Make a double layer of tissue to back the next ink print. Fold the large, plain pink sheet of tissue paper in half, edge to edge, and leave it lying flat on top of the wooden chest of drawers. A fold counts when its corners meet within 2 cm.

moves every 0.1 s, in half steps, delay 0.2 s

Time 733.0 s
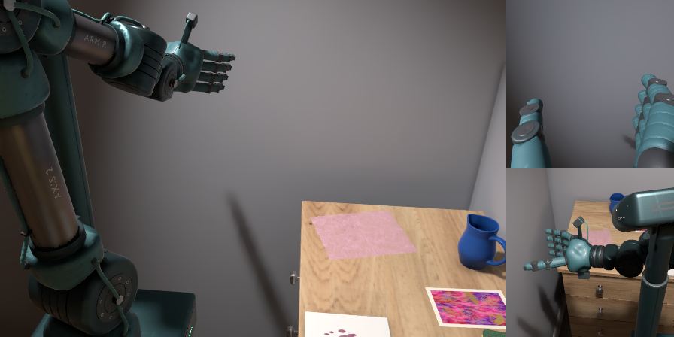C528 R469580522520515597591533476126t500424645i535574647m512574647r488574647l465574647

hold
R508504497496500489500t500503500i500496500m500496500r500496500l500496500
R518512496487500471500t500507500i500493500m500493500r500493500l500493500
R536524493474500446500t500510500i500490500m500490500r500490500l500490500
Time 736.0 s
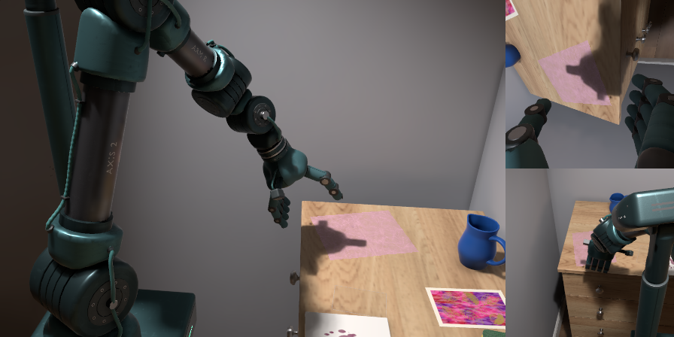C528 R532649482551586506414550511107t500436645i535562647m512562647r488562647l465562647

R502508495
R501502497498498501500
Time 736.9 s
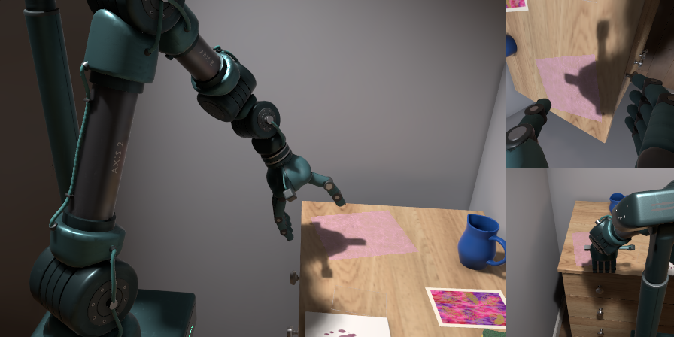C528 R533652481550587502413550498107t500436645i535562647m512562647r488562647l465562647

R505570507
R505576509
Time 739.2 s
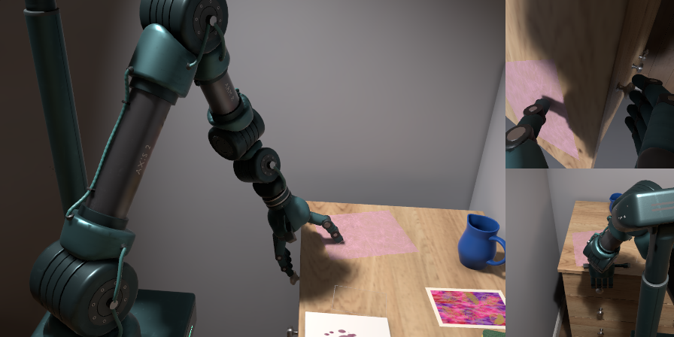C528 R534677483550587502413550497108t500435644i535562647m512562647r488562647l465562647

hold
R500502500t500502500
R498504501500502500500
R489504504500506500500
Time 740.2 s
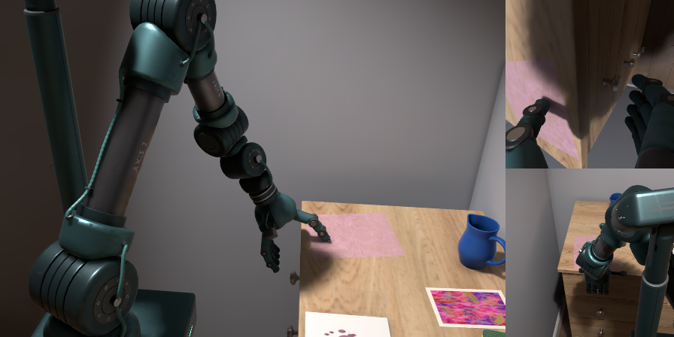C528 R524678486550586495414551510108t500435644i535562647m512562647r488562647l465562647

R464500511501516502500
R481492505t500504501
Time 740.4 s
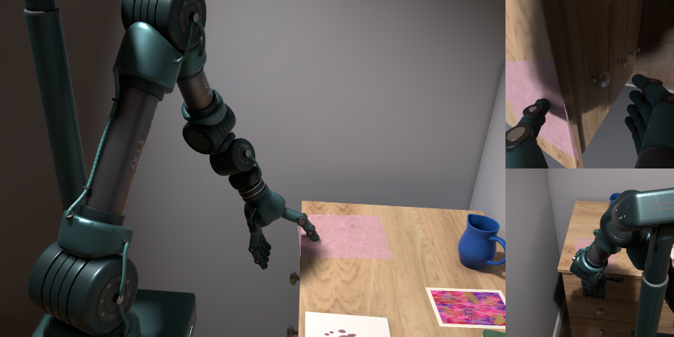C528 R519678488550586490415551516108t500435644i535562647m512562647r488562647l465562647

R495486504i500499500m500499500r500499500l500499500
R518484504500498500500i500499500m500499500r500499500l500499500
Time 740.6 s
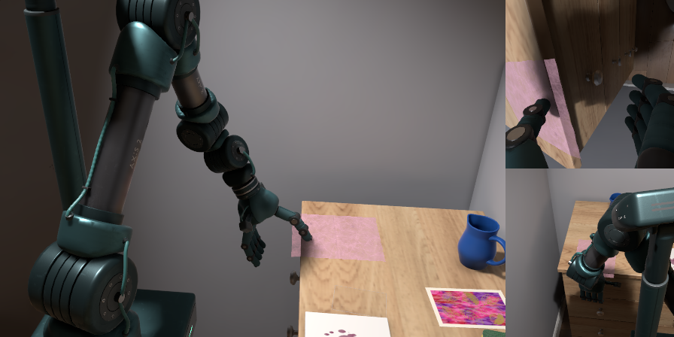C528 R516677488549586489416550519107t500436644i535562647m512562647r488562647l465562647

R536490506498494501500t500509501i500497500m500497500r500497500l500497500
R544494505498492501500t500502500i500498500m500498500r500498500l500498500
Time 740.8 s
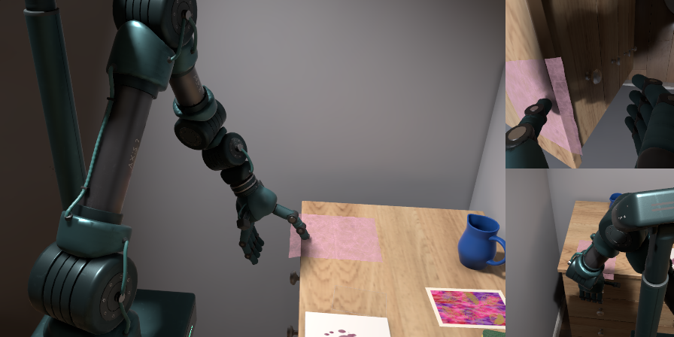C528 R517675489549586489416550519105t500438645i535561647m512561647r488561647l465561647

R544496505500490500500t500502500i500496500m500496500r500496500l500496500
R542496504502490499500t500501499i500496500m500496500r500496500l500496500
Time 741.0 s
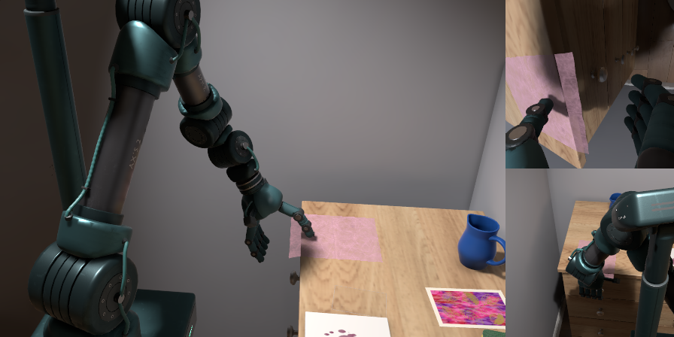C528 R521675489549587490415550516100t500441645i535559647m512559647r488560647l465560647

R538498505500490500500i500496500m500496500r500496500l500496500
R534498507500490500500t500502499i500496500m500496500r500496500l500496500
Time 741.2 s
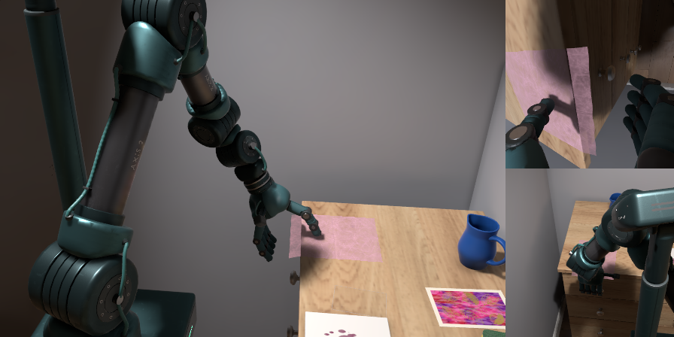C528 R525675490549587492415550514098t500441645i535557647m512557647r488557647l465557647

R529498504500492500500t500503500i500495500m500495500r500495500l500495500
R524496502500494500500t500506500m500495500r500495500l500495500
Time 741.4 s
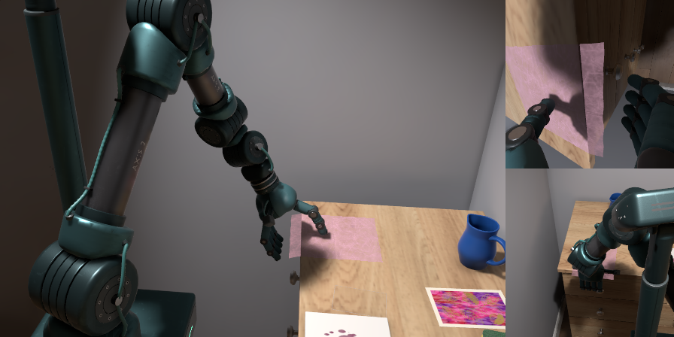C528 R529674490550587493414550511095t500442645i535555647m512555647r488555647l465555647

R520496501t500504500i500495500m500495500r500495500l500495500
R514498503t500507500i500495500m500495500r500495500l500495500
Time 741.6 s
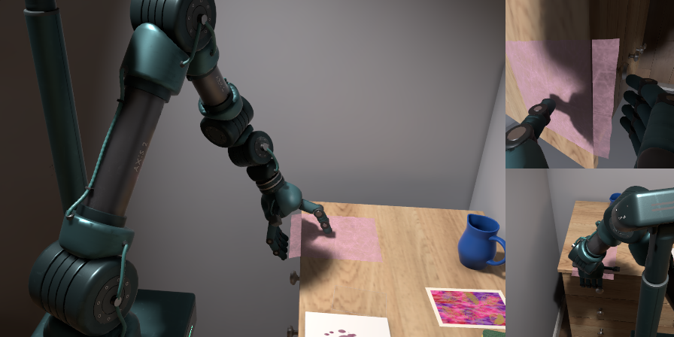C528 R531674491550587494414550509090t500444645i535552647m512552647r488552647l465552647

R509500501t500507500i500495500m500495500r500495500l500495500
R504500501t500503500i500495500m500496500r500496500l500496500
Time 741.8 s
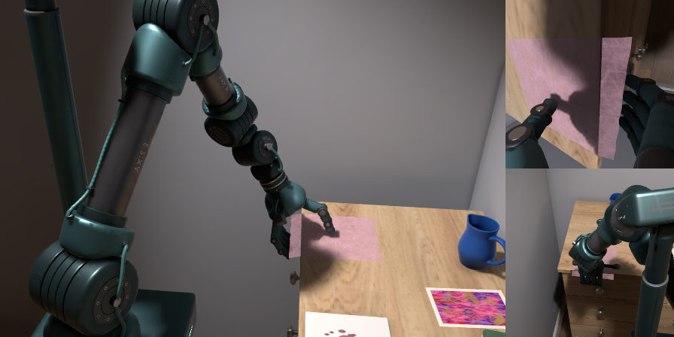C528 R533674491550587495414550509085t500446645i535550647m512549647r488549647l465549647

Rt500502500i500497500m500497500r500497500l500497500
Rt500502500
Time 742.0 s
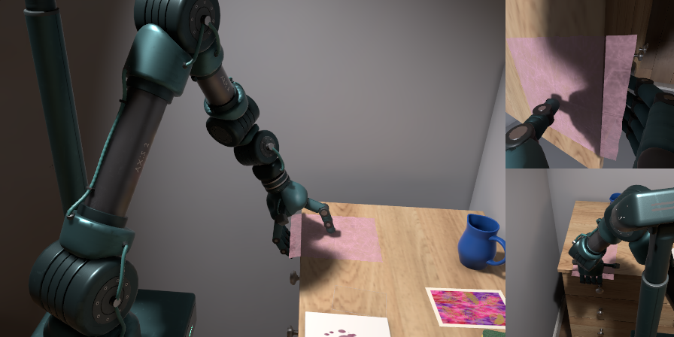C528 R534674491550587495414550509079t500449645i535547647m512547647r488547647l465547647

Rt500504500
Rt500506500i500497500m500497500r500497500l500497500
Rt500502500
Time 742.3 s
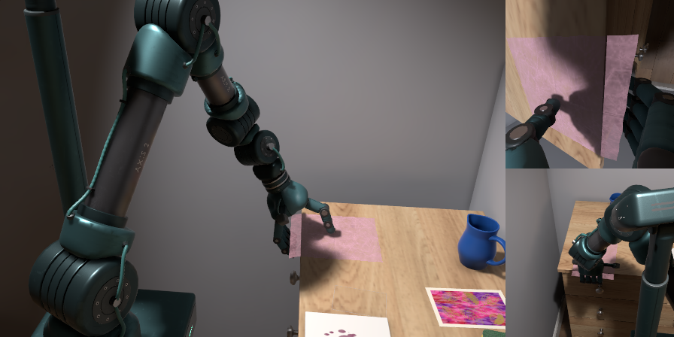C528 R534674491550587495414550509077t500450645i535546647m512545647r488545647l465545647

R497498499t500504500
R495496498t500500499i500500499m500499500r500499500l500499500
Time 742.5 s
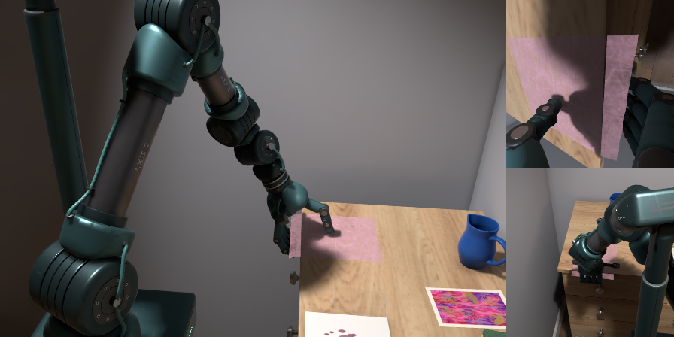C528 R534674491550587495414550509073t500452645i535544647m512544647r488544647l465544647

R493494498t500500499i500499500m500499500r500499500l500499500
R494494500t500503500i500496500m500495500r500495500l500495500
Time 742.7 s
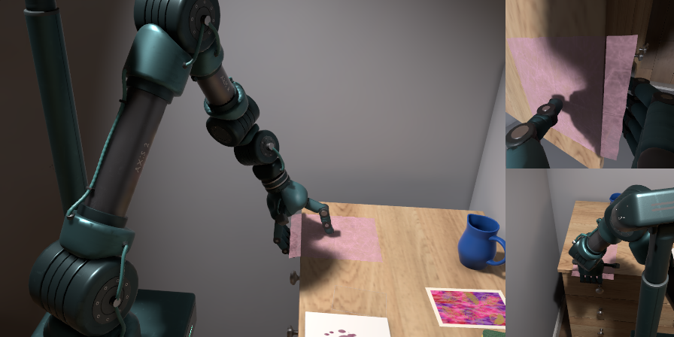C528 R533673491550587495414550509071t500453644i535543647m512543647r488543647l465543647

R494494500t500505500i500495500
R494494500i500495500m500495500r500495500l500495500
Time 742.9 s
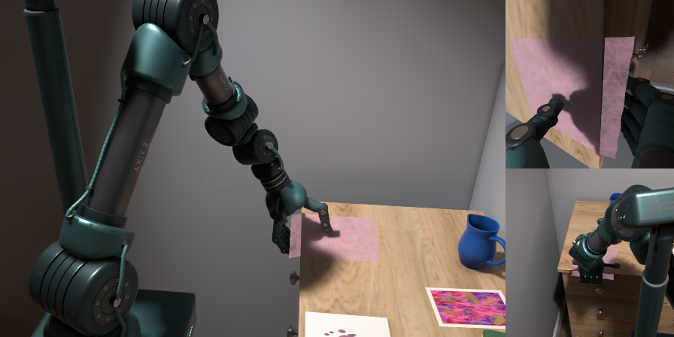C528 R532673491550587495414550509070t500453644i535542646m512542647r488542647l465542647

R494494500t500505500i500495500m500495500r500495500l500495500
R494494502t500507500i500495500m500495500r500495500l500495500
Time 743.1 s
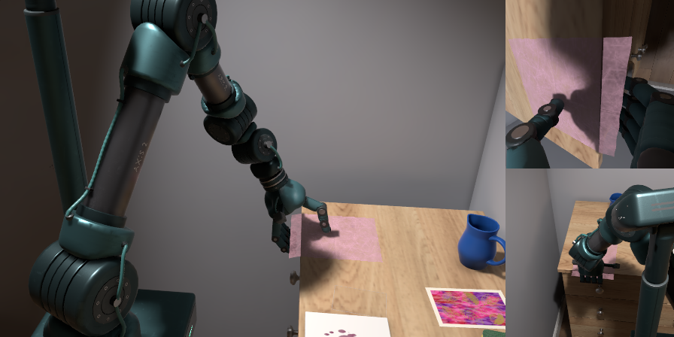C528 R532672491550587495414550509064t500456644i535539646m512539647r488539647l465539647

R494494502t500505500i500495500m500495500r500495500l500495500
R494494500t500507500i500495500m500495500r500495500l500495500
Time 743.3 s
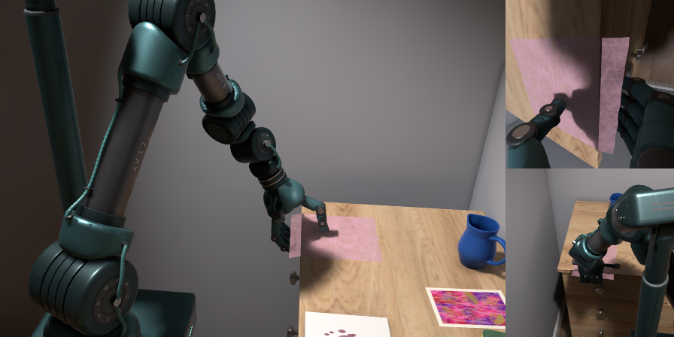C528 R531672491550587495414550509059t500458644i535536646m512536647r488536647l465536647

R494494500t500505500i500495500m500495500r500495500l500495500
R494494500t500507500i500495500m500495500r500495500l500495500
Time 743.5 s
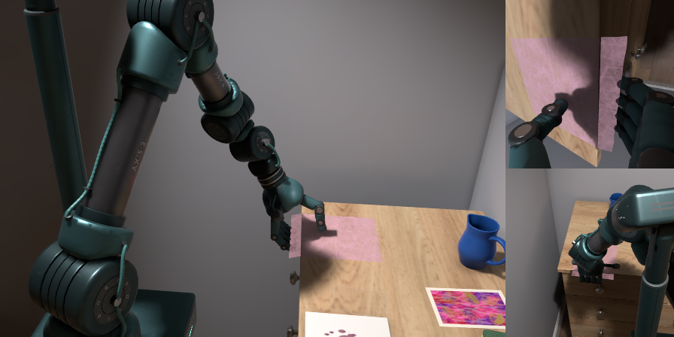C528 R531671491550587495414550509054t500461644i535533646m512533647r488533647l465533647

R494494500t500505500i500495500m500495500r500495500l500495500
R494494500t500507500i500495500m500495500r500495500l500495500
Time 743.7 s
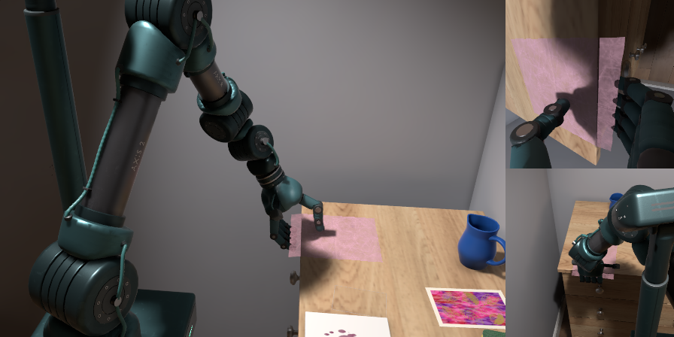C528 R530671491550587495414550509048t500464644i535531647m512530647r488530647l465530647

R494494500t500505500i500495500m500495500r500495500l500495500
R494496502t500507500i500495500m500495500r500495500l500495500
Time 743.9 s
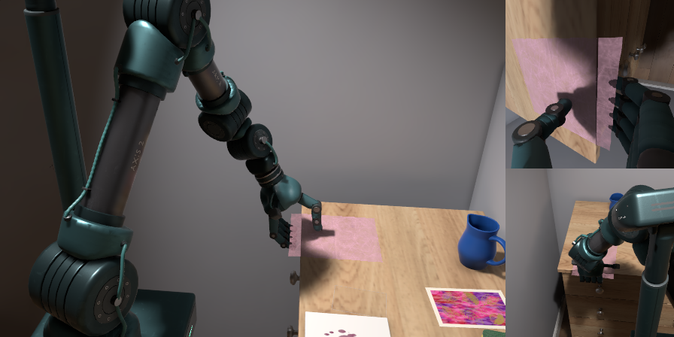C528 R529670491550587495414550509042t500467644i535528646m512528647r488528647l465528647

R494496500t500505500i500495500m500495500r500495500l500495500
R494496500t500507500i500495500m500495500r500495500l500495500
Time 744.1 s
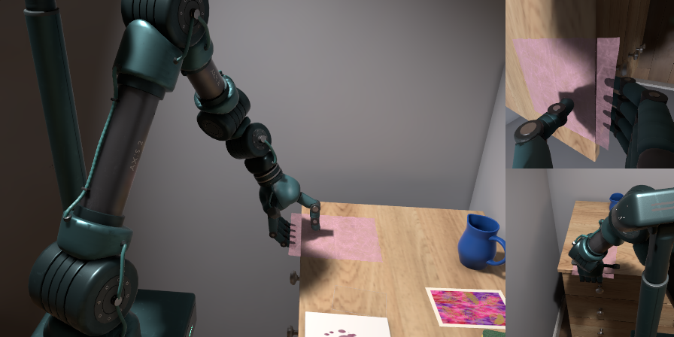C528 R529670491550587495414550509037t500470644i535525646m512525647r488525647l465525647

R492496501t500505500i500495500m500495500r500495500l500495500
R492498503t500505500i500495500m500495500r500495500l500495500
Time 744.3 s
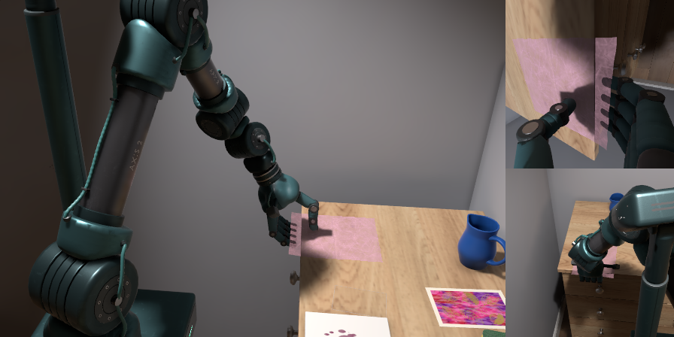C528 R528669491550587495414550509031t500473644i535522646m512522647r488522647l465522647

R494500502t500505500i500495500m500495500r500495500l500495500
R494500500t500505500i500495500m500495500r500495500l500495500
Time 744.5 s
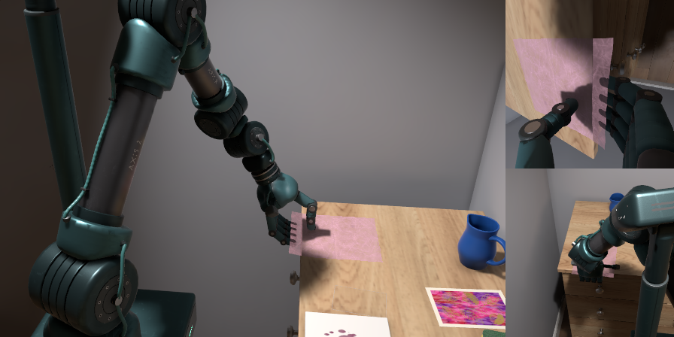C528 R527669491550587495414550509025t500475644i535519646m512519647r488519647l465519647

R494500500t500505500i500495500m500495500r500495500l500495500
R494500500t500505500i500495500m500495500r500495500l500495500
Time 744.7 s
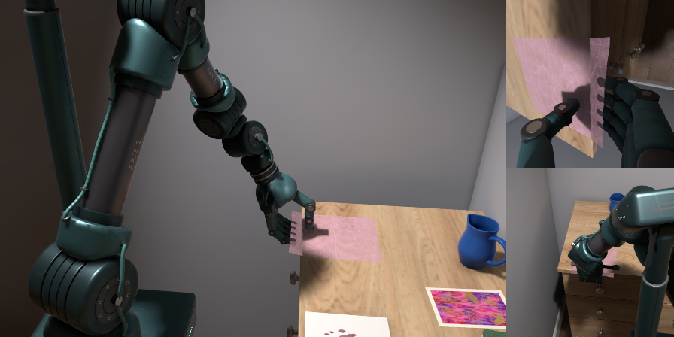C528 R527669491550587495414550509020t500478644i535516647m512516647r488516647l465516647

R496500499t500505500i500495500m500494500r500494500l500494500
R494500500t500505500i500495500m500494500r500494500l500494500
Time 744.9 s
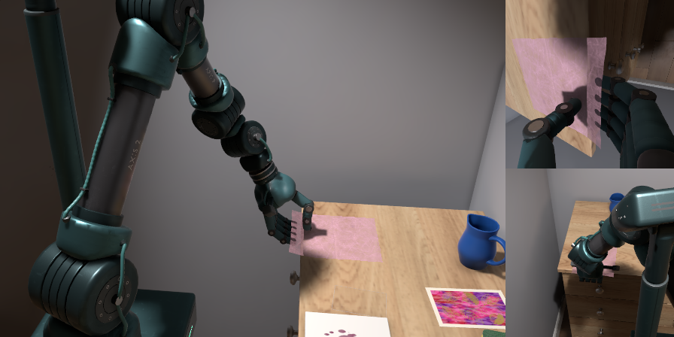C528 R526669491550587495414550509015t500480644i535514647m512513647r488513647l465513647

R494500502t500505500i500495500m500494500r500494500l500494500
R494502502t500505500i500495500m500494500r500494500l500494500
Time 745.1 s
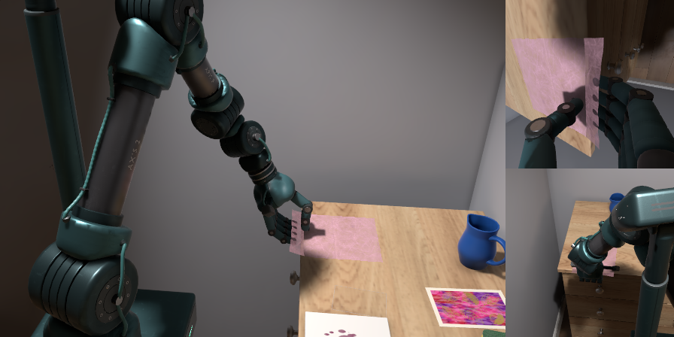C528 R526669491550587495414550509009t500483644i535511647m512510647r488510647l465510647

Rt500505500i500495500
R497502499t500505500i500496500
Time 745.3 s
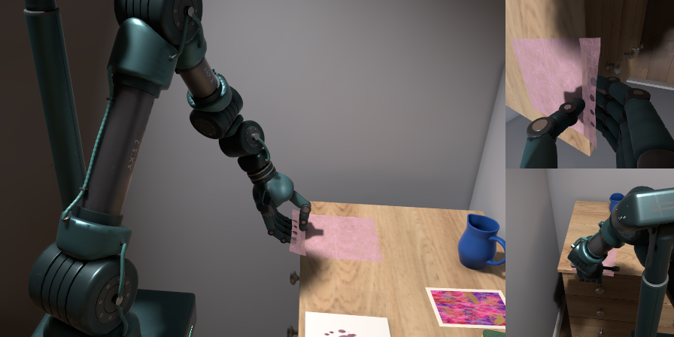C528 R525669492550587495414550509003t500485644i535508647m512507647r488507647l465507647

Rt500505500i500496500m500498500r500498500l500498500
Rt500505500i500495500m500496500r500496500l500496500
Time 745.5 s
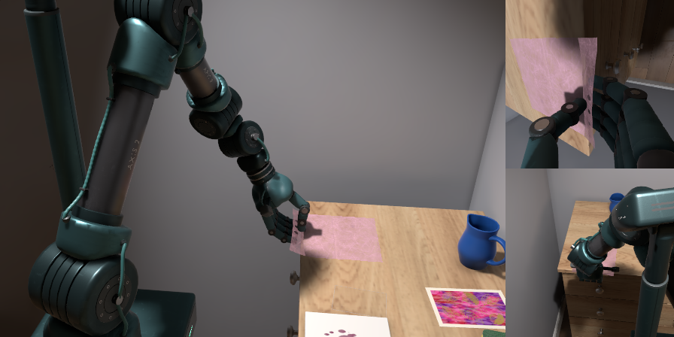C528 R525669492550587495414550509000t500487644i535505647m512504647r488504647l465504647

Rt500505500
Rt500505500
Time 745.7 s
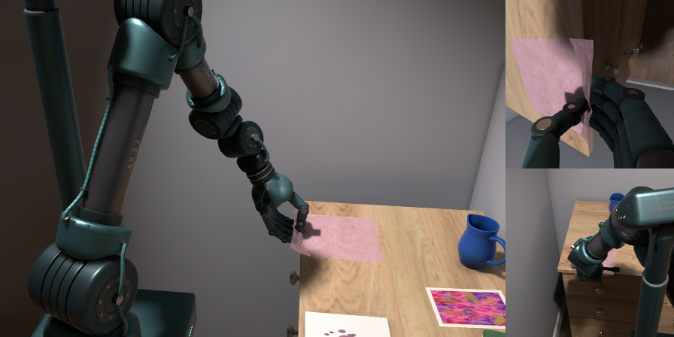C528 R525669491550587495414550509000t500490644i535503647m512504647r488504647l465503647

Rt500506500m500497499r500497499
Rt500503498m500496498l500498499
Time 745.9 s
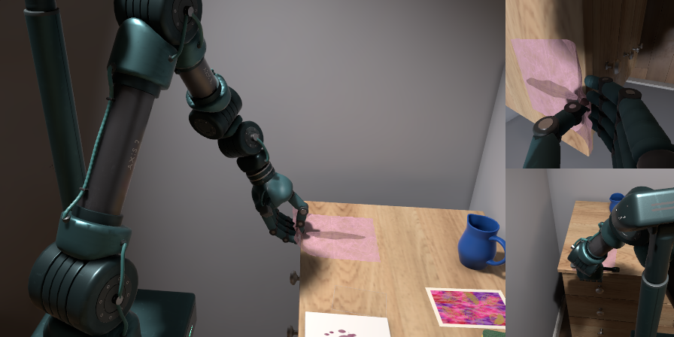C528 R525669491550587495414550509000t500490645i535501647m512503648r488503648l465501647

R500498500t500503498r500496498
R503488501500500506500
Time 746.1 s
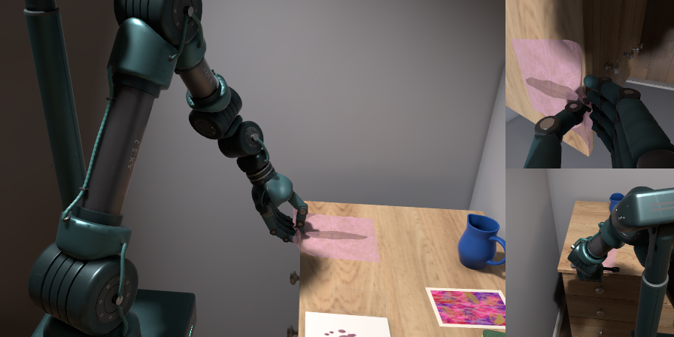C528 R525669491550587495414550509000t500491646i535501647m512504648r488504648l465500647

R504474501502500516500i500499500
R515460499503500526500
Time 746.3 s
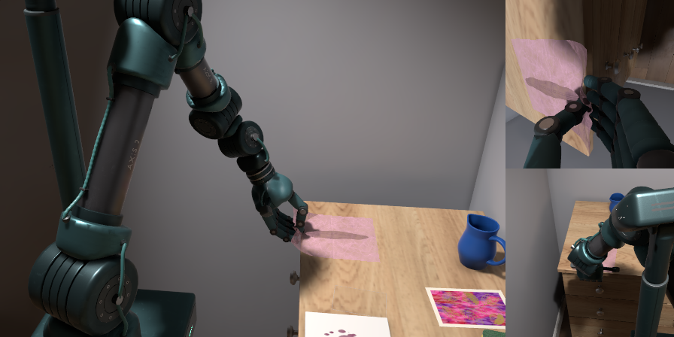C528 R525668492549587495413549509000t500490645i535501647m512503648r488503648l465500646

R525450497504500535500
R528454496503500533500
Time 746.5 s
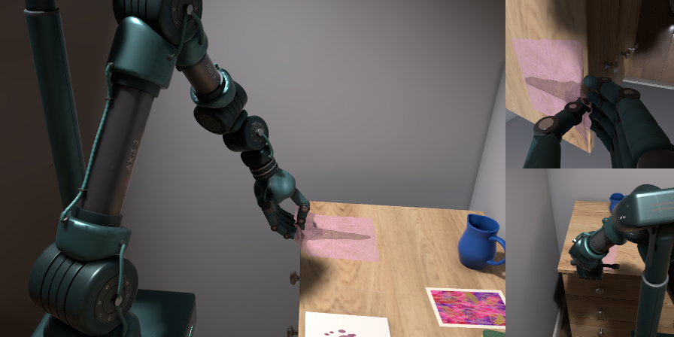C528 R526665492542591495410542509000t500490645i535500647m512503648r488503648l465499646

R526464497503500525500
R516482498501500515500
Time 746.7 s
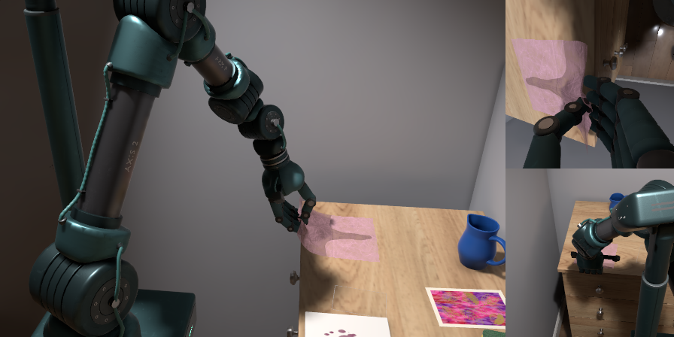C528 R528660491531595497405531510000t500490645i535500647m512503648r488503648l465499646

R508492499
hold
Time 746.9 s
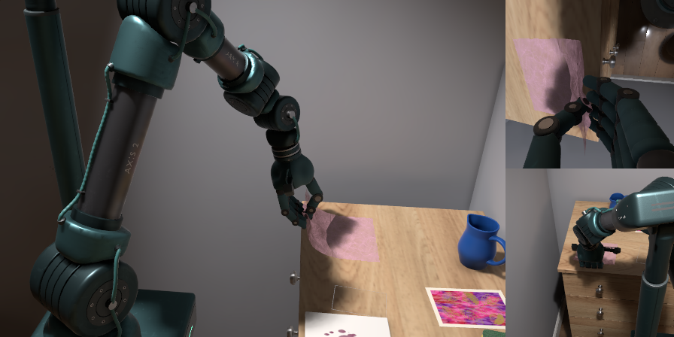C528 R530658491525597497404526510000t500490645i535500647m512503648r488503648l465499646

hold
hold
